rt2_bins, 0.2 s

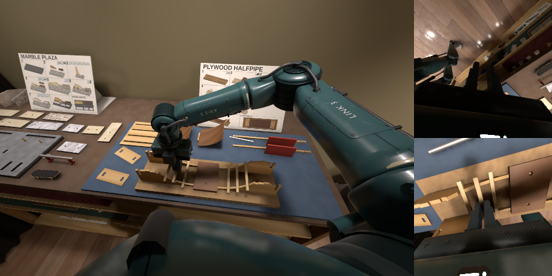R 425 -1 938, 0 0 -100, -38 -92 0, 7. L 303 444 1012, 0 0 -100, 98 19 0, 18. Base. Head -15 45. Camera 108 -21 1378, 68 -19 -71, -26 -96 0

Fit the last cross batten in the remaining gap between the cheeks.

0 128 129 125 128 128 128 255 128 128 128 128 128 128 213 128 128 128 128 128
